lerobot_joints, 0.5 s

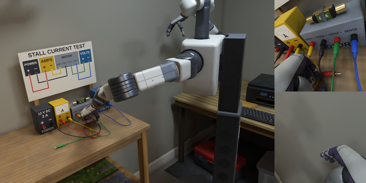R joints -51 82 106 120 99 -106 23, 323 -443 374, 0 0 -100, 100 0 0, 96, tips 15 -12 123, 21 106 124, 4 106 125, -13 107 122, -28 104 102. L joints 90 67 -114 108 44 -47 78, 555 331 5, 2 -11 -99, -98 -20 0, 7, tips 17 -29 106, 18 -59 107, 6 -43 74, -10 -41 66, -21 -39 60. Torso joints 690. Base. Camera -212 1257 614, 43 -83 -35, -90 -44 -6
{"right_j1.pos": -50.6, "right_j2.pos": 82.5, "right_j3.pos": 106.0, "right_j4.pos": 119.6, "right_j5.pos": 99.1, "right_j6.pos": -106.1, "right_j7.pos": 23.4, "right_grip.pos": 100, "right_thumb_x.pos": 14.9, "right_thumb_y.pos": -12.0, "right_thumb_z.pos": 123.1, "right_index_x.pos": 21.1, "right_index_y.pos": 105.6, "right_index_z.pos": 124.2, "right_middle_x.pos": 3.9, "right_middle_y.pos": 106.3, "right_middle_z.pos": 125.3, "right_ring_x.pos": -12.6, "right_ring_y.pos": 106.7, "right_ring_z.pos": 121.6, "right_little_x.pos": -28.1, "right_little_y.pos": 104.4, "right_little_z.pos": 102.2, "left_j1.pos": 89.7, "left_j2.pos": 66.8, "left_j3.pos": -113.6, "left_j4.pos": 108.5, "left_j5.pos": 44.4, "left_j6.pos": -46.8, "left_j7.pos": 78.3, "left_grip.pos": 7, "left_thumb_x.pos": 17.4, "left_thumb_y.pos": -28.8, "left_thumb_z.pos": 106.3, "left_index_x.pos": 18.3, "left_index_y.pos": -58.8, "left_index_z.pos": 106.5, "left_middle_x.pos": 6.3, "left_middle_y.pos": -43.0, "left_middle_z.pos": 74.0, "left_ring_x.pos": -9.8, "left_ring_y.pos": -40.6, "left_ring_z.pos": 65.9, "left_little_x.pos": -21.0, "left_little_y.pos": -38.6, "left_little_z.pos": 59.6, "t1.pos": 690.3, "forward.pos": 0.0, "left.pos": 0.0, "turn_left.pos": 0.0}

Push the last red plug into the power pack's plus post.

{"right_j1.pos": -50.6, "right_j2.pos": 82.5, "right_j3.pos": 106.0, "right_j4.pos": 119.6, "right_j5.pos": 99.1, "right_j6.pos": -106.1, "right_j7.pos": 23.4, "right_grip.pos": 100, "right_thumb_x.pos": 14.9, "right_thumb_y.pos": -12.0, "right_thumb_z.pos": 123.1, "right_index_x.pos": 21.1, "right_index_y.pos": 105.6, "right_index_z.pos": 124.3, "right_middle_x.pos": 3.9, "right_middle_y.pos": 106.3, "right_middle_z.pos": 125.3, "right_ring_x.pos": -12.6, "right_ring_y.pos": 106.7, "right_ring_z.pos": 121.6, "right_little_x.pos": -28.1, "right_little_y.pos": 104.3, "right_little_z.pos": 102.2, "left_j1.pos": 90.1, "left_j2.pos": 63.5, "left_j3.pos": -113.3, "left_j4.pos": 106.1, "left_j5.pos": 46.0, "left_j6.pos": -46.7, "left_j7.pos": 76.5, "left_grip.pos": 14, "left_thumb_x.pos": 17.4, "left_thumb_y.pos": -28.8, "left_thumb_z.pos": 106.3, "left_index_x.pos": 16.7, "left_index_y.pos": -72.1, "left_index_z.pos": 107.8, "left_middle_x.pos": 6.3, "left_middle_y.pos": -43.4, "left_middle_z.pos": 73.6, "left_ring_x.pos": -9.9, "left_ring_y.pos": -40.7, "left_ring_z.pos": 65.3, "left_little_x.pos": -20.6, "left_little_y.pos": -38.5, "left_little_z.pos": 59.1, "t1.pos": 690.3, "forward.pos": 0.1, "left.pos": 0.0, "turn_left.pos": -0.1}
